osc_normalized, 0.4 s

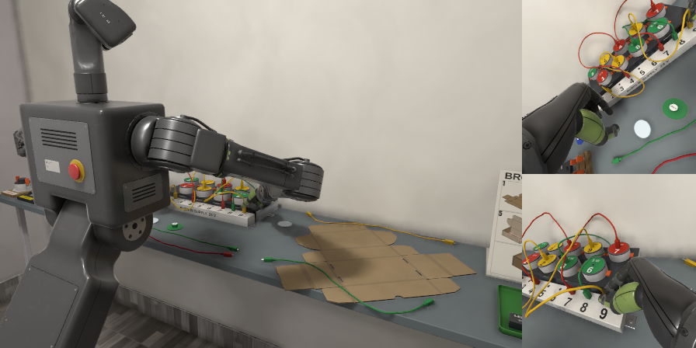R 587 -30 870, -1 76 -66, 100 5 4, 0, tips 18 36 125, 17 51 126, 6 45 63, -10 43 56, -22 42 51. L 411 265 971, 0 9 -100, -100 -1 -1, 9, tips 15 -30 124, 15 -64 125, 6 -44 74, -10 -40 66, -21 -39 60. Base. Camera -524 -746 1339, 83 49 -26, 51 -86 0

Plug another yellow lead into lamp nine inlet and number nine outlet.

[0.004, -0.046, 0.061, 0.002, -0.003, -0.002, 0.81, -0.016, -0.182, 0.048, -0.033, 0.227, 0.059, 0.000, -0.017, 0.058, 0.001, -0.009, 0.038, 0.004, -0.017, 0.042, 0.000, 0.000, 0.000, 0.000, 0.000, 0.000, 0.81, 0.000, 0.000, 0.000, 0.000, 0.000, 0.000, 0.000, 0.000, 0.000, 0.000, 0.000, 0.000, 0.000, 0.000, 0.000, 0.000, 0.000, 0.000]
